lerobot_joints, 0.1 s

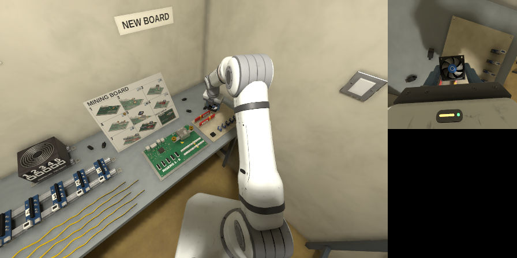R joints -19 44 86 -16 39 47, 698 178 77, 25 -9 -96, -30 -95 1, 59. Torso joints 524. Base. Head 11 51. Camera -2 165 694, 62 12 -78, 20 -98 0
{"j1.pos": -18.8, "j2.pos": 44.2, "j3.pos": 85.6, "j4.pos": -15.5, "j5.pos": 39.0, "j6.pos": 47.1, "grip.pos": 53, "t1.pos": 524.4, "forward.pos": 0.0, "left.pos": 0.0, "turn_left.pos": 0.0, "pan.pos": 11.4, "tilt.pos": 50.8}

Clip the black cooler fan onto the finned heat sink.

{"j1.pos": -21.5, "j2.pos": 39.2, "j3.pos": 93.3, "j4.pos": -10.5, "j5.pos": 35.5, "j6.pos": 32.6, "grip.pos": 44, "t1.pos": 524.3, "forward.pos": -0.1, "left.pos": 0.1, "turn_left.pos": 0.0, "pan.pos": 11.4, "tilt.pos": 50.8}
